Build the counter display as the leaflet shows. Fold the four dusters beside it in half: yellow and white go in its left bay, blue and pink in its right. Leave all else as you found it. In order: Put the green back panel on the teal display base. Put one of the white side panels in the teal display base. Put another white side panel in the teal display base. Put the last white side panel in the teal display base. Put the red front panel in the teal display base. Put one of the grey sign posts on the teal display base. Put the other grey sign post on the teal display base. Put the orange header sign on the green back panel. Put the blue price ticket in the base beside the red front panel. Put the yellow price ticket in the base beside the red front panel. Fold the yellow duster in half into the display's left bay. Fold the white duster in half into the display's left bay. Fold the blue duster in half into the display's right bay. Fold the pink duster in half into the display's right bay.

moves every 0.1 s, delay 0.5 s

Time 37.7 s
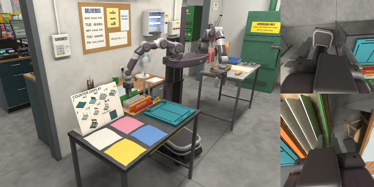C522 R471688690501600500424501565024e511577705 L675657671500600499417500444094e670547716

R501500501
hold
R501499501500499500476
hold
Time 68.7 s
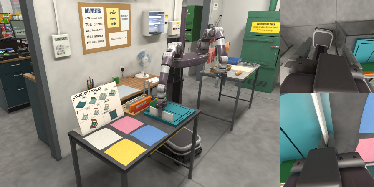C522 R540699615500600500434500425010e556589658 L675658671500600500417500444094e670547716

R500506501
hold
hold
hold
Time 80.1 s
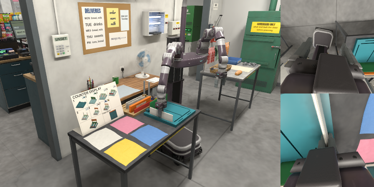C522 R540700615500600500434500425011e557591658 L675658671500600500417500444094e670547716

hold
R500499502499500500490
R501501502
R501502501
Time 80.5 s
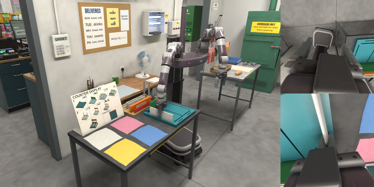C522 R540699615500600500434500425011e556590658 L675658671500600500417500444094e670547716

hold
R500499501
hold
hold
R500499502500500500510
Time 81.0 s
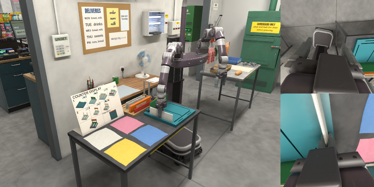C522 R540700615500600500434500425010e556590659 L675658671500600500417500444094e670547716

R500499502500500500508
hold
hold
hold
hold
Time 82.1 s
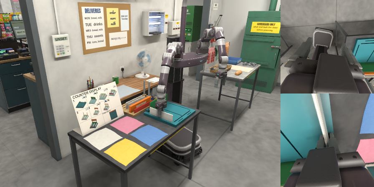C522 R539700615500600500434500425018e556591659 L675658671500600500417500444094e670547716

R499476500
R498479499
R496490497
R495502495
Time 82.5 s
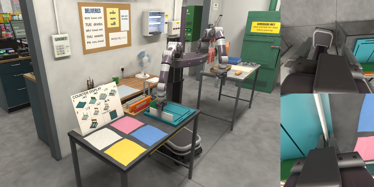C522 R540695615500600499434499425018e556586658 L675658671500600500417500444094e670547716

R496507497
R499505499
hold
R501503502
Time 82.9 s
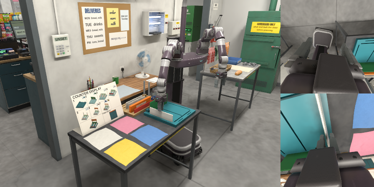C522 R539686614500600499434499425018e556578659 L675658671500600500417500444094e670547716

hold
hold
R501504502
R501506502
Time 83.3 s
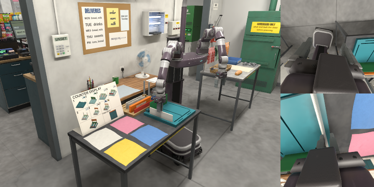C522 R537688613500600500434500424018e556581658 L675658671500600499417500444094e670547716

R501508502
R501511502
R501512502
R501513502
R501514502
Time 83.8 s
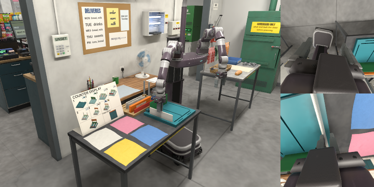C522 R537688613500600500434500424018e556581658 L675658671500600499417500444094e670547716

hold
hold
hold
hold
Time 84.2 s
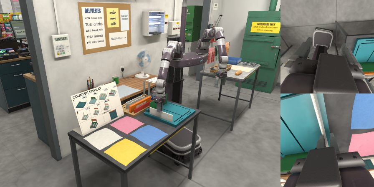C522 R537688613500600500434500424018e555583658 L675657672500600499417500444094e670547716

R501511502
R501507502
R501499502
R502493503
R504495506
R507503510
R506515509
R503523505
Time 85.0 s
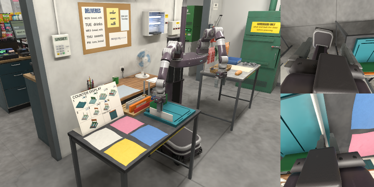C522 R537688613500600500434500424018e555582658 L675658671500600499417500444094e670547716

R501524502
R500521500
R500514501
R500507502
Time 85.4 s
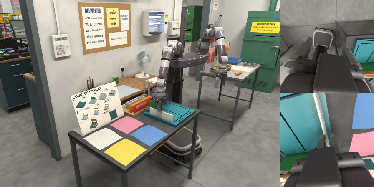C522 R539688614500600500434500425018e556579659 L675658671500600500417500444094e670547716

R500502502
hold
hold
hold
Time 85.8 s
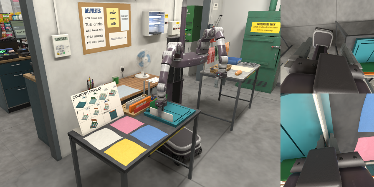C522 R540698615500600500434500425018e556588658 L675658671500600500417500444094e670547716

R501499501
R501499501500500500497
hold
hold
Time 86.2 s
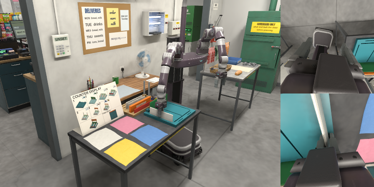C522 R539700615500600500434500425018e556591659 L675657671500600500417500444094e670547716

R500499502
R500499502500500500496
hold
R500499502500500500497
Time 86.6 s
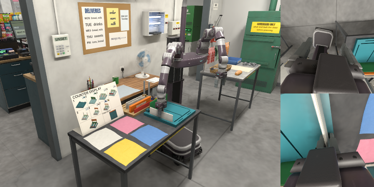C522 R540700615500600500434500425018e556591659 L675658671500600500417500444094e670547716

hold
R501498501500500500497
R501498501
hold
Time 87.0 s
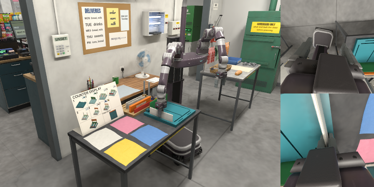C522 R539700615500600500434500425014e556591659 L675658671500600500417500444094e670547716

hold
hold
hold
hold
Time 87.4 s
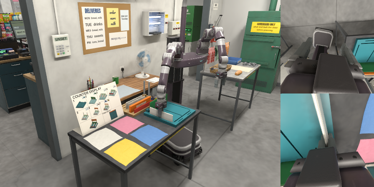C522 R539700615500600500434500425010e556591659 L675658671500600500417500444094e670547716

R500497501
hold
R501496501
R501496501
R500496501
R500496501
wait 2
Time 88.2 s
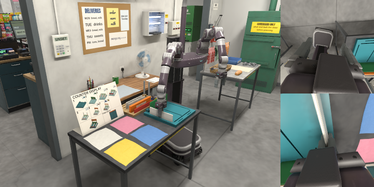C522 R539700615500600500434500424010e556591659 L675658671500600500417500444094e670547716

hold
R500500501499501500495
R501502501
R501502501500500500500
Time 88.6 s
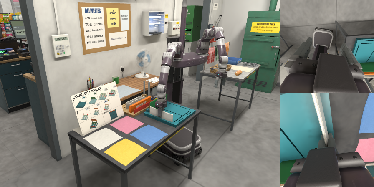C522 R539699615500600500434500424010e556590658 L675658671500600500417500444094e670547716

R500502501
R500502501
hold
hold
R501499501
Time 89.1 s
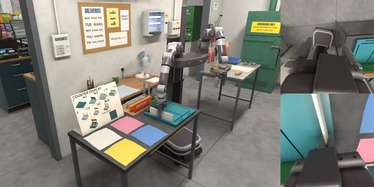C522 R540700615500600500434500425010e556590659 L675658671500600500417500444094e670547716

hold
hold
hold
R501499501500500501510
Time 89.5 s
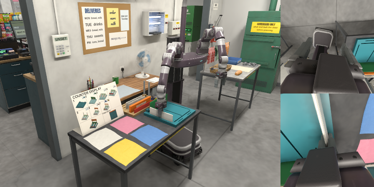C522 R539700615500600500434500425010e556592659 L675658671500600499417500444094e670547716

R501499501500500500508
hold
hold
hold
hold
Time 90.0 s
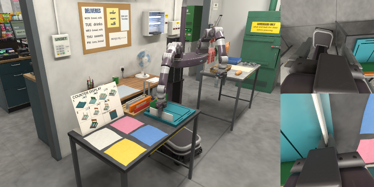C522 R539700615500600500434500425010e556591659 L675658671500600500417500444094e670547716

R500499502
R500499502
R500499502
hold
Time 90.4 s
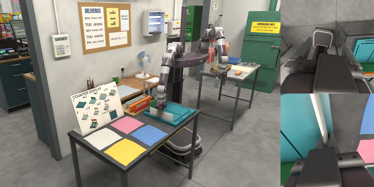C522 R540701615500600500434500424018e556591659 L675658671500600500417500444094e670547716

R500499502
hold
hold
R500493502
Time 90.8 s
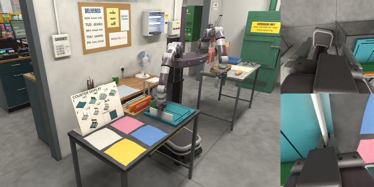C522 R540701615500600500434500425018e556591659 L675658671500600500417500444094e670547716

R500487502
R500477501
R501467501
R501458501
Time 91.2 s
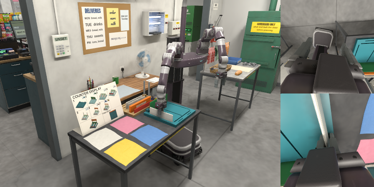C522 R539701615500600500434500425018e556591659 L675658671500600500417500444094e670547716

R500454502500501500500
R495459506500504500500
R491468512500507500500
R485481518501512500500
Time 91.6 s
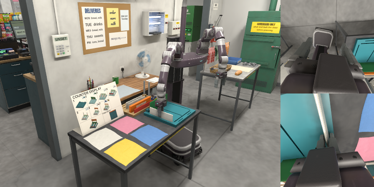C522 R539696616500600500434500425018e556586659 L675658671500600500417500444094e670547716

R481491523501516500500
R479497525500517500500
R479499526500517500500
R479499526500517500500
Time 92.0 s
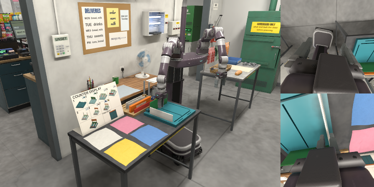C522 R539679616500600499432499426018e556570660 L675658671500600500417500444094e670547716

R479499526500517500500
R479498526500518500500
R479499527501518500500
R479499526500517500500
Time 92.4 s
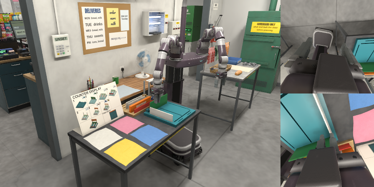C522 R531674625500600499419499442018e551563665 L675658671500600500417500444094e670547716

R479499526500517500500
R479498525500517500500
R479499526500517500500
R479499526500517500500e483498512 Le499501501
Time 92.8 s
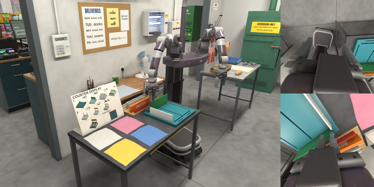C522 R522674636500600499406500465018e544560670 L675658671500600500417500444094e670547716

R479499526501518500500
R479499526501518500500
R479499526500517500500
R479499526500517500500
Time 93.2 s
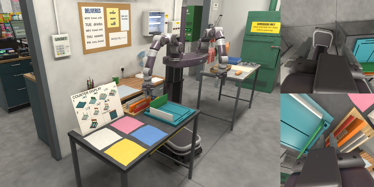C522 R513674646500600499401500490018e538559676 L675658671500600500417500444094e670547716

R479499526500517500500
R479499526500517500500
R479499526500518500500
R479499525500518501500
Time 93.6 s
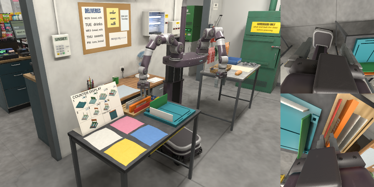C522 R503674657501600499401501516018e531558682 L675658671500600500417500444094e670547716

R480501524501516501500
R484509520501513500500
R489519515500510500500
R495530508
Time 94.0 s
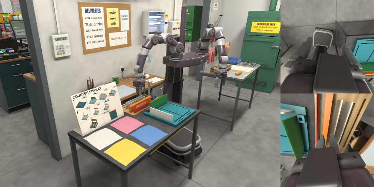C522 R494674668501600499409501541018e525558690 L675658671500600500417500444094e670547716

R498535503
R501534501
R502530501
R501525501
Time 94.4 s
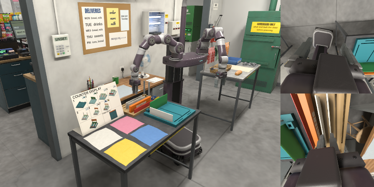C522 R486676677501600499421501561018e519561696 L675658671500600499417500444094e670547716

R501520501
R501514501
R500508500
R500503500
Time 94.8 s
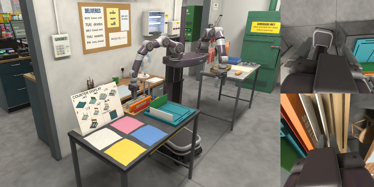C522 R484690679501600499424501565018e516573697 L675658671500600499417500444094e670547716

hold
hold
hold
hold
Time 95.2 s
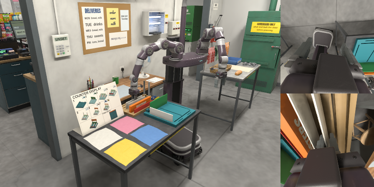C522 R484699679501600499423501564018e516582696 L675658671500600499417500444094e670547716

hold
R501498500
hold
R501499501
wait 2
R500499501500500500482
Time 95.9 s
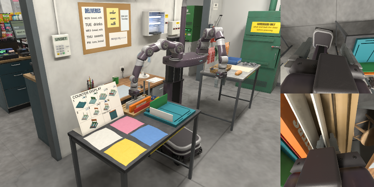C522 R484700679500600499423501564018e516583696 L675658671500600500417500444094e670547716

hold
hold
hold
hold
hold
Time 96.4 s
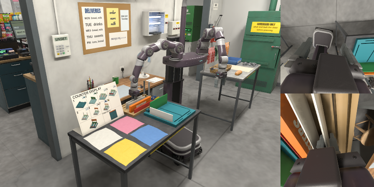C522 R484700679500600499423501564018e516583696 L675658671500600500417500444094e670547716

R501494501
R501487501
R500476501
R500466501
R501458501
R501454501
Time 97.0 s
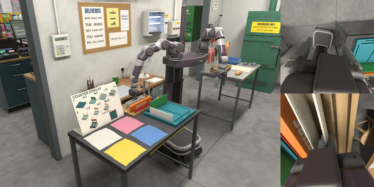C522 R484700679500600499423501564010e516583696 L675658671500600500417500444094e670547716

R502452500
R504453499
R512466495500494500500
R521481491500487500500
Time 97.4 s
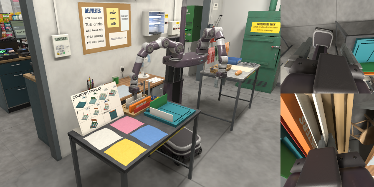C522 R484691679500600499423501564010e517575696 L675658671500600500417500444094e670547716

R528492488500483499500
R530496487500482499500
R531497487500482500500
R532497487500483500500
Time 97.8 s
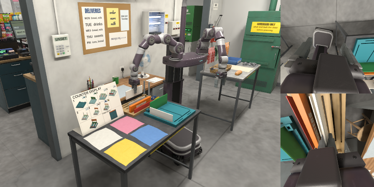C522 R485672679500600499423501564010e520557698 L675658671500600500417500444094e670547716

R532496487500483500500
R531497487500483500500
R531497487500482500500
R531497487500482499500
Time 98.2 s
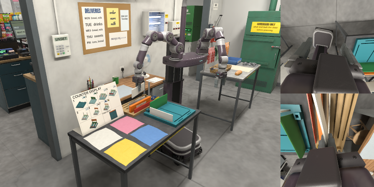C522 R496667673500600499411501546010e526551694 L675658671500600500417500444094e670547716

R531497487499483499500
R531497487499483500500
R531497487500482500500
R531497487500482500500
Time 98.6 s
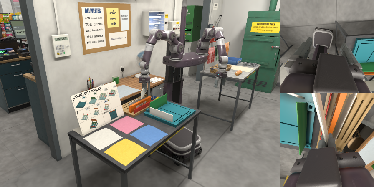C522 R509667667499600500402500521010e533547688 L675658671500600500417500444094e670547716

R531497487500483499500
R531497487500483499500
R531497487499483500500
R531497487499482500500
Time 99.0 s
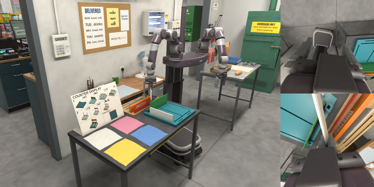C522 R522666661500600499400500495010e541545683 L675658671500600500417500444094e670547716

R531497488500482500500
R530497487500483500500
R530497487500483499500
R531497487500483499500
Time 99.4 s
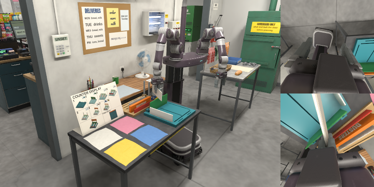C522 R536665655500600500405500469010e550544677 L675658671500600500417500444094e670547716

R529501488500483500500
R525507490499484500500
R516520494499490499500
R508533497
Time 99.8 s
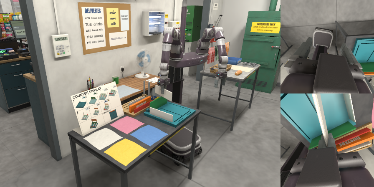C522 R549665649499600500416499446010e560543673 L675658671500600500417500444094e670547716

R502541500
R500541502
R499537502
R500532502
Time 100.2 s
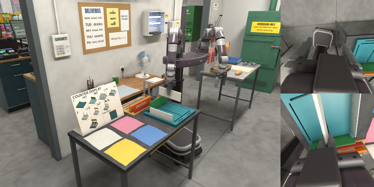C522 R561666643499600500432499426010e568544669 L675658671500600500417500444094e670547716

R500522502
R500513502
hold
R500500502
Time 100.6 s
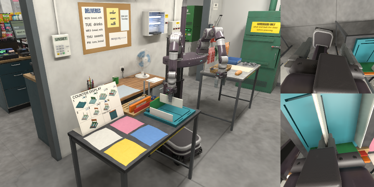C522 R563682642500600500435500424010e568559663 L675658671500600500417500444094e670547716

hold
hold
R500501502
R500502502
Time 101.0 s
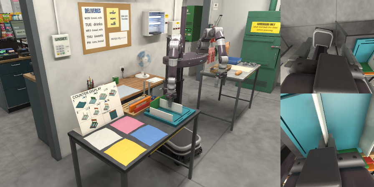C522 R563693642500600499435500424010e568568660 L675658671500600500417500444094e670547716

R500503502
R499503501500501501500
R500504501
R500504501500500500500
R500503502
